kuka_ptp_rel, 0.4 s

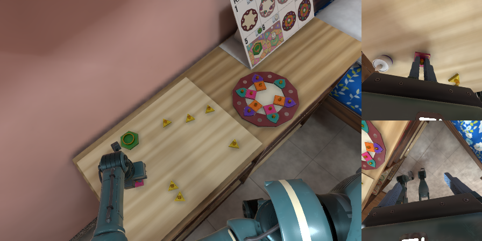R joints 106 52 -89 121 -75 97 -110, 371 -189 1053, 0 0 -100, 0 -100 0, 110. L joints 77 109 -101 100 91 -66 -3, 238 594 852, 1 0 -100, 12 -99 0, 12. Torso joints 389. Base. Camera 45 357 1668, 44 8 -89, -5 -99 -11

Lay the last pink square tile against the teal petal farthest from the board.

L: PTP_REL {A1 0.07, A2 0.32, A3 0.68, A4 0.29, A5 0.05, A6 -0.74, A7 -0.01}
L: GRIP(7.8)
